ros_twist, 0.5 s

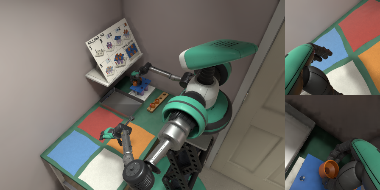R 595 -313 119, 0 1 -100, 100 -8 0, 33, tips 15 21 124, 24 69 126, 6 69 126, -10 43 56, -22 42 51. L 378 277 204, 0 0 -100, -100 0 0, 96, tips 15 12 123, 21 -106 124, 4 -106 125, -13 -107 122, -28 -104 102. Base. Camera -124 797 1273, 36 -62 -70, -86 -51 1

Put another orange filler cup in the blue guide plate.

right_twist: {linear: {x: 0.000, y: 0.000, z: -0.013}, angular: {x: 0.00, y: 0.00, z: 0.00}}
right_gripper: {position: 0.018}
right_thumb: {thumb_x: 0.000, thumb_y: 0.000, thumb_z: 0.000}
right_index: {index_x: 0.000, index_y: 0.000, index_z: 0.000}
right_middle: {middle_x: 0.000, middle_y: 0.000, middle_z: 0.000}
right_ring: {ring_x: 0.000, ring_y: 0.000, ring_z: 0.000}
right_little: {little_x: 0.000, little_y: 0.000, little_z: 0.000}
left_twist: {linear: {x: 0.000, y: 0.000, z: 0.000}, angular: {x: 0.00, y: 0.00, z: 0.00}}
left_gripper: {position: 0.096}
left_thumb: {thumb_x: 0.000, thumb_y: 0.000, thumb_z: 0.000}
left_index: {index_x: 0.000, index_y: 0.000, index_z: 0.000}
left_middle: {middle_x: 0.000, middle_y: 0.000, middle_z: 0.000}
left_ring: {ring_x: 0.000, ring_y: 0.000, ring_z: 0.000}
left_little: {little_x: 0.000, little_y: 0.000, little_z: 0.000}
cmd_vel: {linear: {x: 0.000, y: 0.000}, angular: {z: 0.000}}
